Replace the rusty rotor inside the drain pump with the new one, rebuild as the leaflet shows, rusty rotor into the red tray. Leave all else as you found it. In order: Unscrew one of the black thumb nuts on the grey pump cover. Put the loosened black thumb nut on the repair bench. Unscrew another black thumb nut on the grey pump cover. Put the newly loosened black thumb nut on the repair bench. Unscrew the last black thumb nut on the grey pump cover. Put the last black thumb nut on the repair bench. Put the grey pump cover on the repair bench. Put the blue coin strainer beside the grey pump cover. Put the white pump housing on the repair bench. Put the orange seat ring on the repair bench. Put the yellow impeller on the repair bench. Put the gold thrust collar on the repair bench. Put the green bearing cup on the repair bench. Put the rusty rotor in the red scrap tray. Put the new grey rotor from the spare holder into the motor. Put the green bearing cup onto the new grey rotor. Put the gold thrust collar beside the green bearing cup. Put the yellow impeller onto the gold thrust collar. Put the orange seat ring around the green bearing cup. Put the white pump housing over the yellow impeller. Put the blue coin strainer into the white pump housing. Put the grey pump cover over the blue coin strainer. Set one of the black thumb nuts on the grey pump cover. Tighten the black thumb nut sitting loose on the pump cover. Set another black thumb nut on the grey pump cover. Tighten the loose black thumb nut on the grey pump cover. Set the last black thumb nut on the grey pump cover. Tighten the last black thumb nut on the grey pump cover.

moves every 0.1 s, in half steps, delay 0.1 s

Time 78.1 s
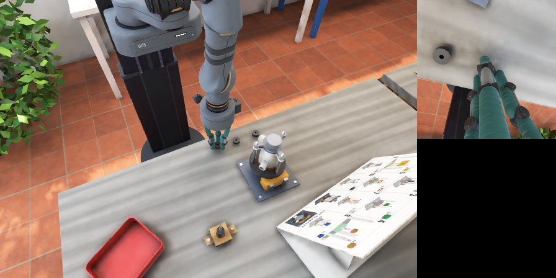C554 R501679370500600500493500400024e502546368

hold
R500502500
hold
hold
R500502500500500500510
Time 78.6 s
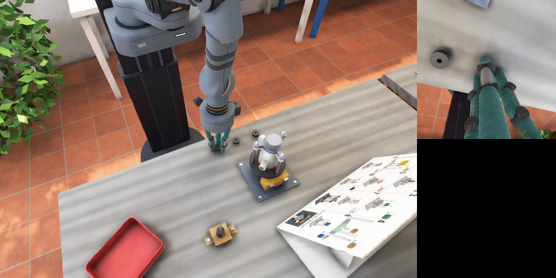C554 R501679370500600500493500400024e502546368

hold
hold
hold
R500486500500504500500
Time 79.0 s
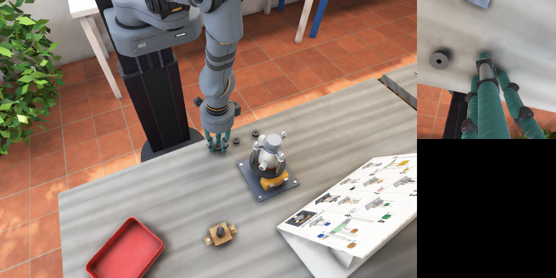C554 R501680370500600500493500400034e502547368

R500460500500510500500
R500440500500518500500
R502434500500528500500
R504436498502534500500e478440546
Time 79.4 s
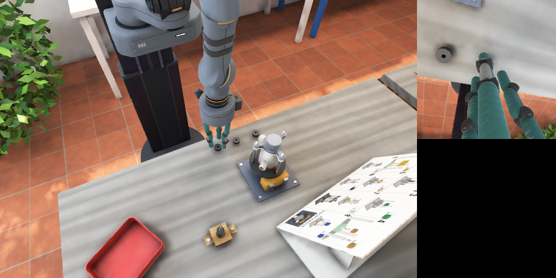C554 R502668370500600499479499402034e499535374

R504436498502536500500e476446552
R506438496500538500500e480452552
R508440496500538500500
R510444494500536502500
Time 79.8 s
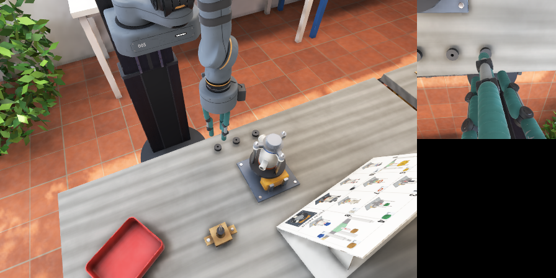C554 R503653370501600500449500414034e494524385

R512446492500536502500
R514448490502536500500
R518450488502536500500
R522456486500538500520
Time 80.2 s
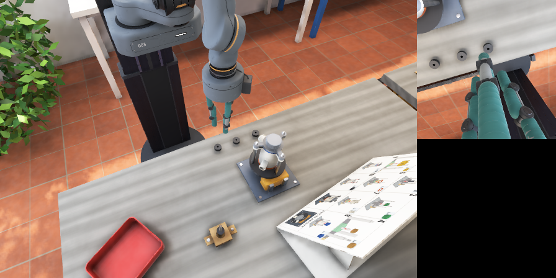C554 R506642368500600500430500428034e491518394

R526460486500538500500
R530464484500536500500
R534470480500536500500
R540478476500536500500
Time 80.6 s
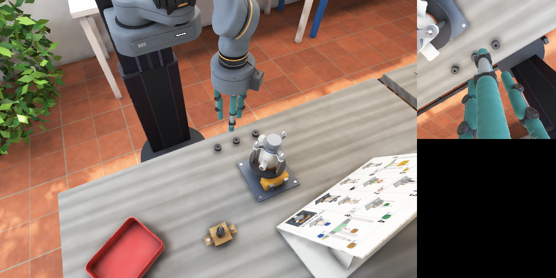C554 R513634364500600500413500451054e492516397

R548486472500536500500
R554492470500536500500
R558498467498534500500
R560500465498536500500
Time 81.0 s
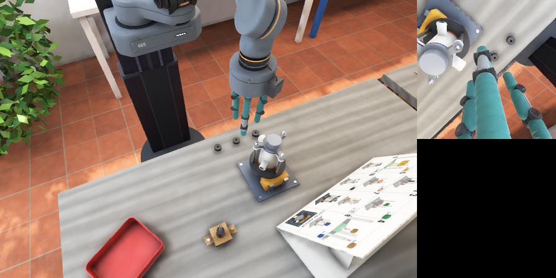C554 R524632358500600500403500477054e498521394

R562502465500536500500
R560504465500536498500
R556506468498534498500
R542516476498528498500
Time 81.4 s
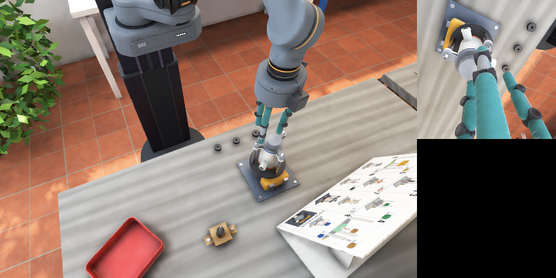C554 R538633350499600501400499505054e506529389

R522532488498514498500
R506536496
R500524500
R498510500
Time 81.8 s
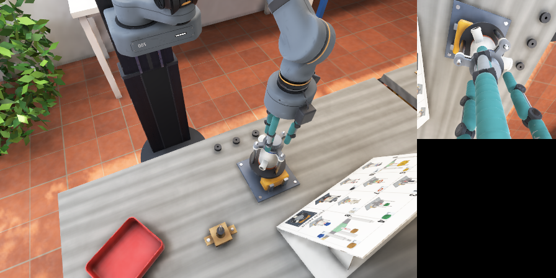C554 R541639349500600500401500511054e509533387

hold
hold
hold
R500500500500500500479
hold
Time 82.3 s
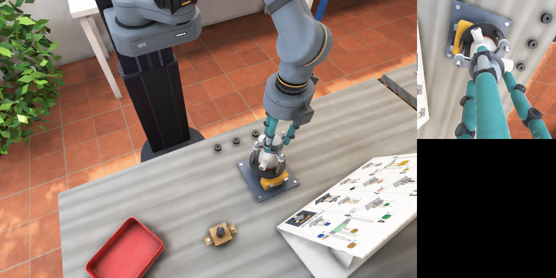C554 R540640349500600500401500511054e509533387

hold
hold
hold
hold
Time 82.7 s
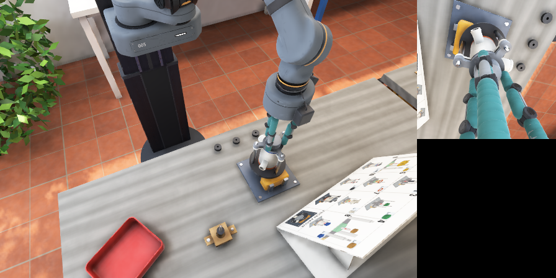C554 R540640349500600500401500511041e509533387

hold
hold
hold
hold
R498468500
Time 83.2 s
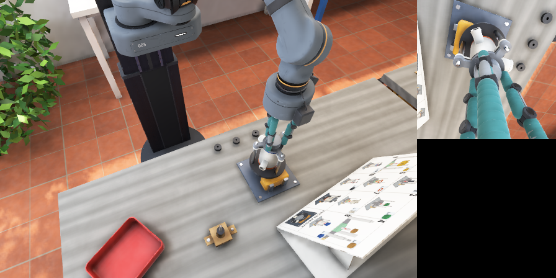C554 R540639349500600500401500511041e509533387

R488440500
R448450498
R410476497
R392492493
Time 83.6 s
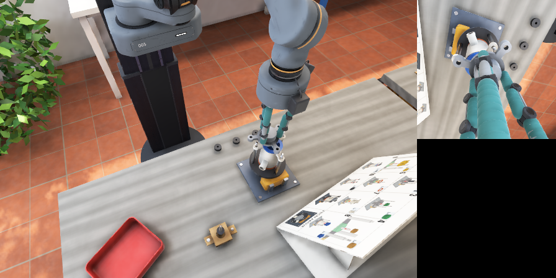C554 R530630348501600499401501511040e500525389

R390500493
R392508497
R392516497
R396528495
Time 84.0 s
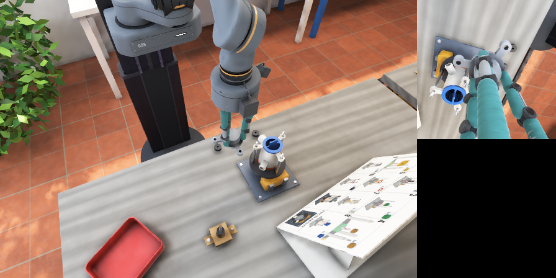C554 R506632347501600500401501511040e487519388

R402542495
R410558497
R422572497
R438584497e476544448
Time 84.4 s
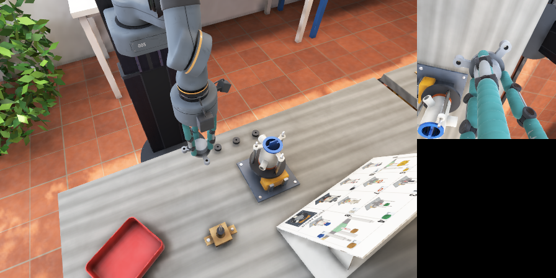C554 R485644346500600500401500511041e478522379

R450592496e480556442
R466600498e488566444
R478602498e492574442
R490590500e498568452
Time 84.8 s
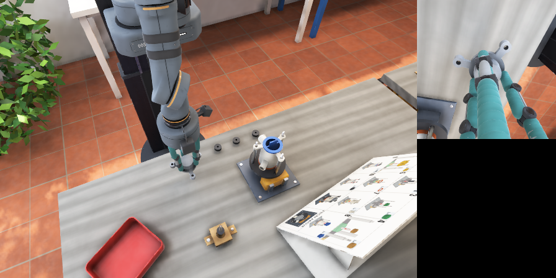C554 R477666345500600501401500511041e474537366

R498570498e502558468
R500542500e502534482
R502518502e502516492
R502504500e502504498
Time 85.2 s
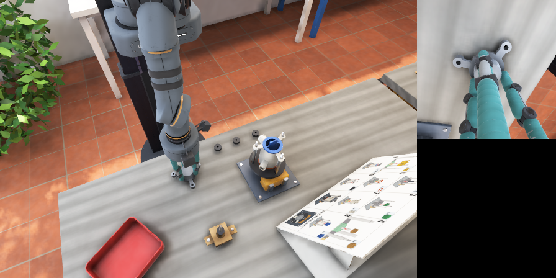C554 R476677345500600500401500511041e474546361

Re502504504
hold
hold
R500504500500500500513
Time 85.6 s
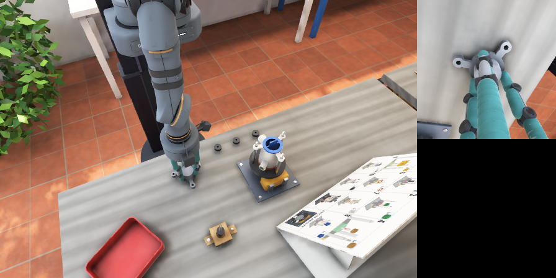C554 R476677345500600500401500511041e475546361

hold
hold
hold
hold
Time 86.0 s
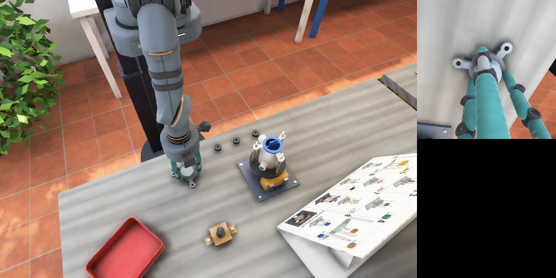C554 R476677345500600500401500511054e475546361

R500498500
R500494500
R500468500
R502438500
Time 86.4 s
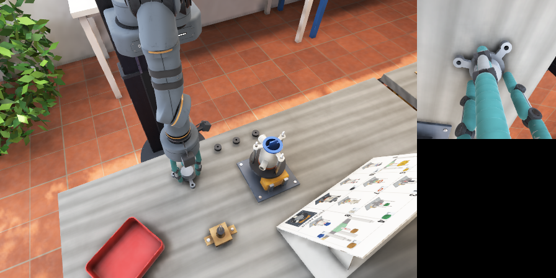C554 R476674345500600500401500511054e474544362

R504412500
R510400502
R520398502
R530402502
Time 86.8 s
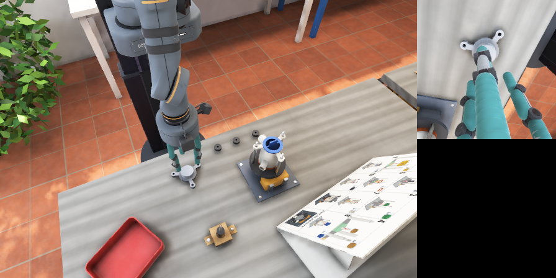C554 R480650345500600499401500511054e475527374

R546408502
R562416501502500500469
R578432503
R592450503
